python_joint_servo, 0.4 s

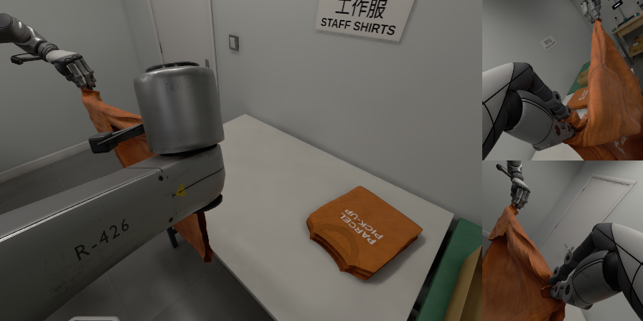R joints 129 90 -138 101 8 44 89, 598 -273 559, 19 43 -88, 37 80 47, 0, tips 17 42 135, 26 54 136, 2 52 134, -12 50 131. L joints 73 94 -60 107 150 -44 -50, 598 299 488, 20 -42 -88, -38 80 -47, 0, tips 17 -43 134, 26 -55 136, 7 -53 136, -11 -51 131. Torso joints 831. Base. Camera 428 -648 792, 54 56 -63, 71 -70 -2
right.servo_j([2.249, 1.568, -2.410, 1.768, 0.145, 0.765, 1.548])
right.gripper.move(0.000)
right.move_thumb(0.017, 0.042, 0.135)
right.move_index(0.026, 0.054, 0.136)
right.move_middle(0.002, 0.052, 0.134)
right.move_ring(-0.012, 0.050, 0.131)
left.servo_j([1.281, 1.642, -1.048, 1.874, 2.617, -0.765, -0.878])
left.gripper.move(0.000)
left.move_thumb(0.017, -0.043, 0.134)
left.move_index(0.026, -0.055, 0.136)
left.move_middle(0.007, -0.053, 0.136)
left.move_ring(-0.011, -0.051, 0.131)
torso.move(0.831)
base.move(0.000, 0.000, 0.000)

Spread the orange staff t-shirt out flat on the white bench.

right.servo_j([2.257, 1.568, -2.415, 1.768, 0.144, 0.767, 1.550])
right.move_thumb(0.023, 0.084, 0.112)
right.move_index(0.018, 0.030, 0.124)
right.move_middle(0.006, 0.042, 0.129)
right.move_ring(-0.011, 0.051, 0.131)
left.servo_j([1.280, 1.641, -1.041, 1.872, 2.614, -0.770, -0.874])
left.move_thumb(0.022, -0.083, 0.113)
left.move_index(0.018, -0.029, 0.123)
left.move_middle(0.005, -0.039, 0.128)
left.move_ring(-0.011, -0.052, 0.131)
torso.move(0.787)
